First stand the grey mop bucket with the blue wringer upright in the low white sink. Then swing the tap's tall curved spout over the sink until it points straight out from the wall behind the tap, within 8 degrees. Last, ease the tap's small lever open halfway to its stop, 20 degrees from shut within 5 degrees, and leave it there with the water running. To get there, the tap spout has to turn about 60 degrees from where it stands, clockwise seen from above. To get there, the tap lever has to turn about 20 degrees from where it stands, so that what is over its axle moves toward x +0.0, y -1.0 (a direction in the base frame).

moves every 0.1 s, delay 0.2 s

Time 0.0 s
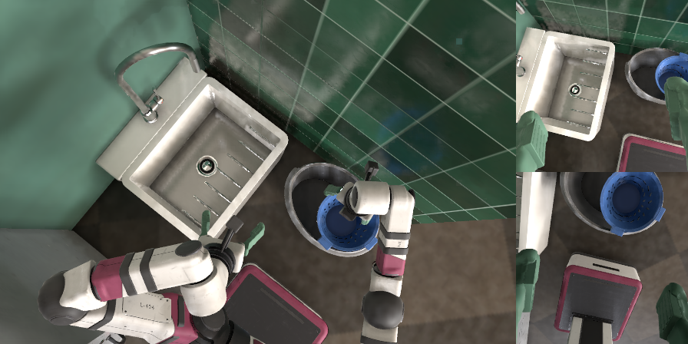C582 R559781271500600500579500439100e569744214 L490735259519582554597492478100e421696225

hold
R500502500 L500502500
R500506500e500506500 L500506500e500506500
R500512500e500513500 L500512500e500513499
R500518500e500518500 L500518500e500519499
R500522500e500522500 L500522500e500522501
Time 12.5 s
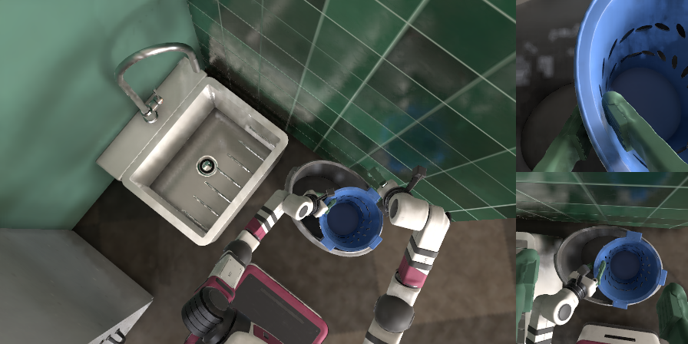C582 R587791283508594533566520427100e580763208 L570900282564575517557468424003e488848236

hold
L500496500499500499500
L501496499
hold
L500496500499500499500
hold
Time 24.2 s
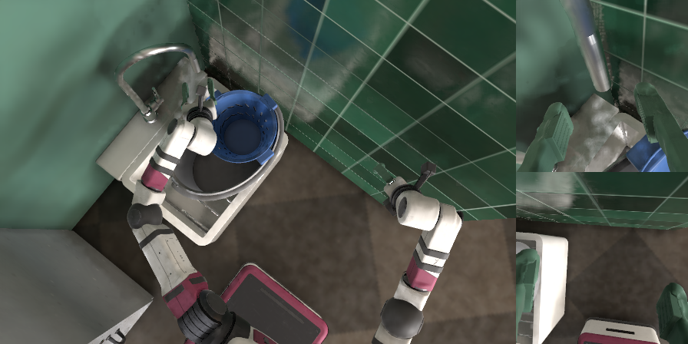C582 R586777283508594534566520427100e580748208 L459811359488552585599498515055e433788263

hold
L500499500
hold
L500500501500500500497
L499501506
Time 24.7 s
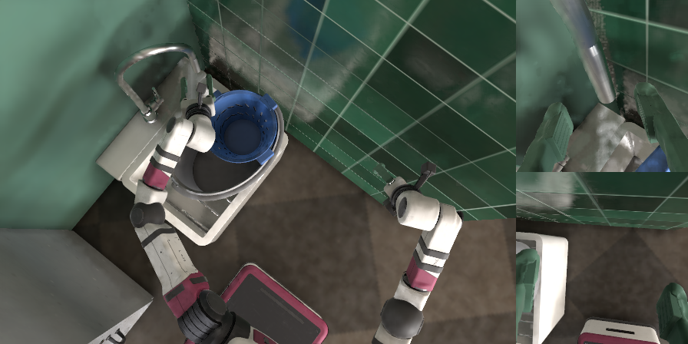C582 R586777282508594534566520427100e580748208 L459811361488550586599500514055e433788263

L498503512500500500492
L497505520
L496506526500500500489
L496507528
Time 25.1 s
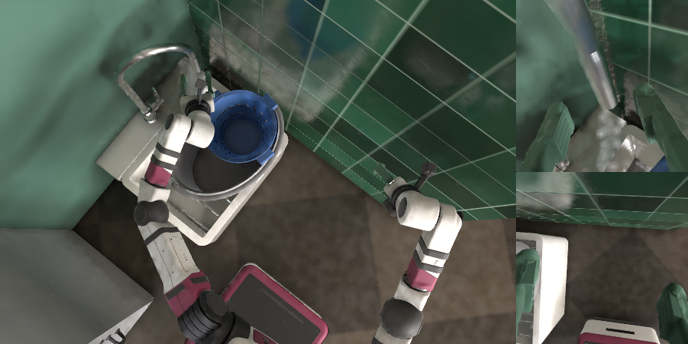C582 R586777282508594534566520427100e580748208 L458812367488550586599500514047e438789266

L496507527501500500497
L496505521
L497503513
L499501506
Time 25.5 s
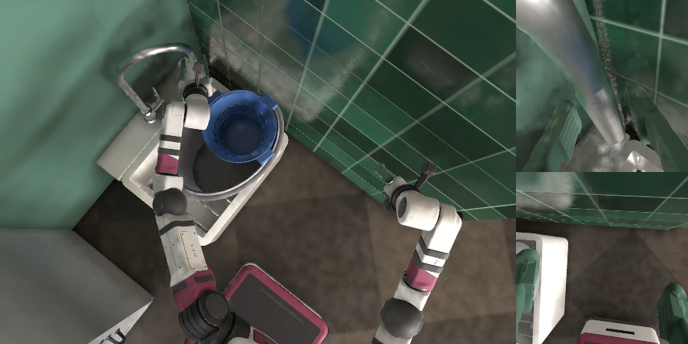C582 R586777283508594534566520427100e580748208 L456816378488550586599500514040e449787272

L500500502
hold
L500500500500499500476
hold
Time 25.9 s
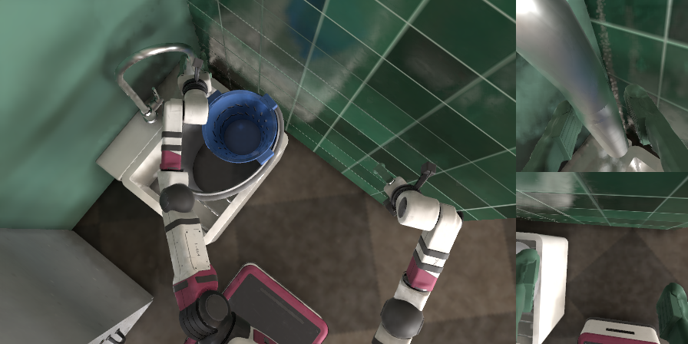C582 R586777282508594534566520427100e580748208 L456816380488550586599500514040e452786273

hold
hold
hold
hold
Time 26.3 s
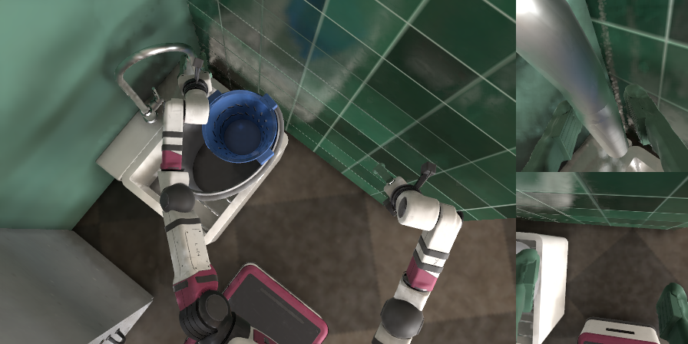C582 R586777282508594534566520427100e580748208 L456816380487550586599500515035e452786273

hold
hold
hold
L499499500500500500495
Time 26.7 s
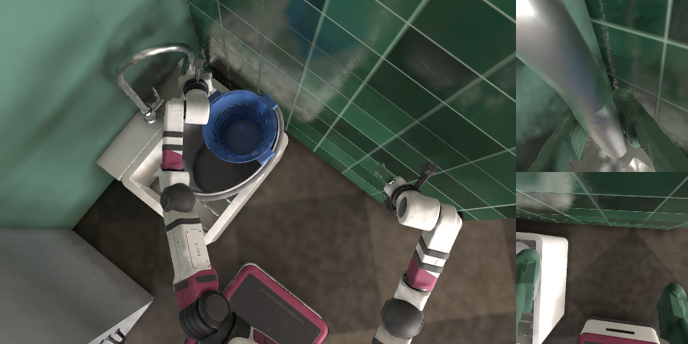C582 R587777282508594534566520427100e580748208 L456816380488550586599500515019e452786273

hold
hold
hold
hold
hold
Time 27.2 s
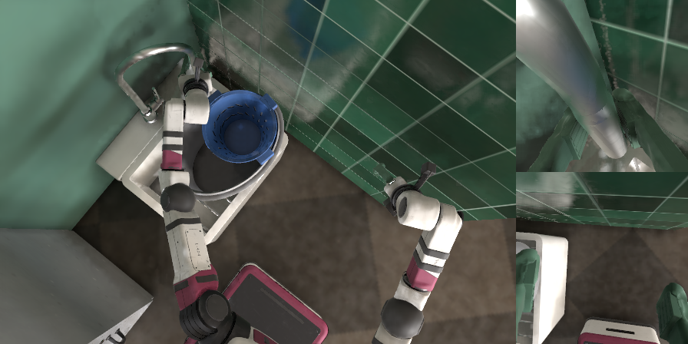C582 R587777282508594533566520427100e580748208 L456816380488550586599500514019e452786273

L502499492500499500500
L504499482499498500500
R500499499 L506500471499496500500
L506500462498494500500
L504500456497493500500
